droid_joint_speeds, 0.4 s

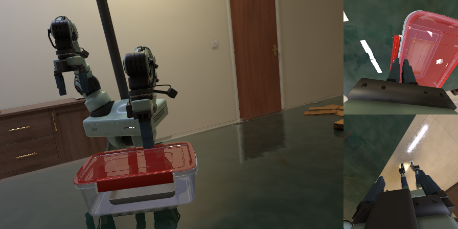R joints -55 35 -21 75 -9 78 37, 356 72 262, 0 0 -100, 0 -100 0, 94. L joints 18 55 -2 25 -14 76 -90, 534 440 108, 14 6 -99, 92 36 15, 12. Torso joints 282. Camera 1218 794 330, -91 -36 -19, -34 93 -13

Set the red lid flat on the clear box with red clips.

[0.00, 0.00, 0.00, 0.00, 0.00, 0.00, 0.00, 0.00, -0.01, -0.18, -0.02, 0.41, -0.02, -0.31, 0.06, 0.66, 0.000]
